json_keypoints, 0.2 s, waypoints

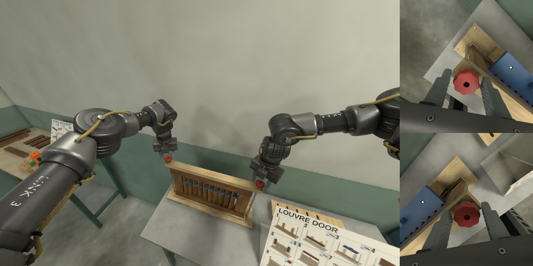R 466 -310 327, 0 0 -100, -82 -57 0, 46. L 660 103 327, 1 0 -100, 3 -100 0, 46. Base. Camera 138 -10 837, 82 -9 -56, -11 -99 0
{"right": {"points": [465.6, -309.6, 447.0, 492.8, -290.6, 327.0, 438.4, -328.9, 327.0]}, "left": {"points": [659.7, 102.7, 447.3, 661.3, 69.7, 327.2, 659.5, 136.1, 327.3]}, "base": [0.0, 0.0, 0.000]}

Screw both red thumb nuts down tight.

{"right": {"points": [465.5, -308.6, 446.8, 476.3, -301.2, 326.8, 454.7, -316.4, 326.8]}, "left": {"points": [659.0, 103.3, 447.1, 660.1, 90.2, 327.1, 659.4, 116.7, 327.1]}}
